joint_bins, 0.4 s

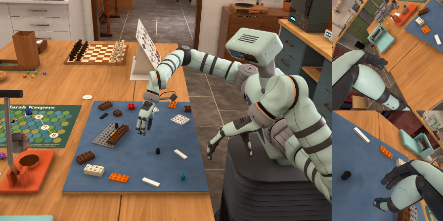R joints 113 53 -79 99 105 -59 34, 584 5 96, 1 1 -100, 55 83 2, 28, tips 13 19 104, 20 60 106, 5 60 105. L joints -24 94 98 113 151 -130 74, 369 422 303, 0 0 -100, -100 0 0, 81, tips 13 10 103, 18 -89 104, 3 -90 105. Torso joints 95. Base. Camera 566 1036 775, -5 -87 -50, -100 4 3

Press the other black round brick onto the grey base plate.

125 109 125 141 113 133 136 89 128 128 128 128 128 128 128 128 128 128 128 128 128 128 128 128 255 128 128 128 128 128 128 128 128 128 128 128 128 128
